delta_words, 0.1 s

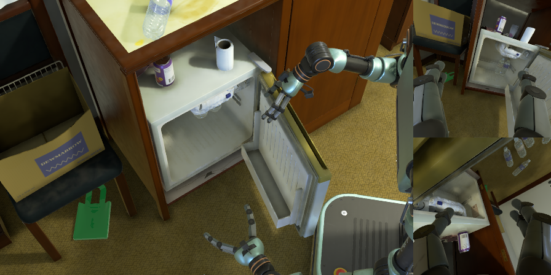R 140 1271 1022, -61 78 -13, -7 -21 -97, 104, tips 0 -61 146, 12 60 147, -12 60 147. L 0 1390 662, -53 7 84, 82 -22 53, 126, tips 0 75 145, 12 -74 147, -12 -74 147. Camera 1937, -4 82 58, 100 5 0

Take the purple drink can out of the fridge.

R left 44 down 1 away 23 tipaway 2 cw 4 tipleft 4 open 1t500499500i500501500m500501500 L right 0 tipaway 0
